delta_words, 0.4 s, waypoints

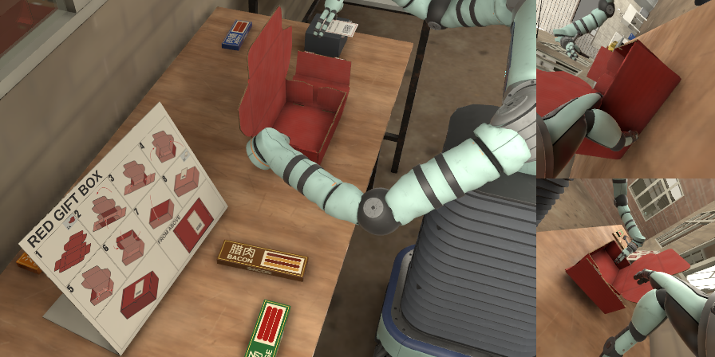R 160 866 1409, -25 97 -7, -39 -17 -90, 81, tips 13 -31 89, 18 110 89, 4 111 91. L 24 1013 1046, -13 96 24, -36 18 -92, 7, tips 13 -29 103, 17 -49 103, 3 -48 104. Base. Camera 1033, 0 72 70, 100 0 0

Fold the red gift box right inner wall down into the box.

R left 2 down 1 away 13 ccw 6t500500500m500500500 L left 1 down 19 near 1 tipaway 0 close 7t501496499i500501501m500501500 B500500500
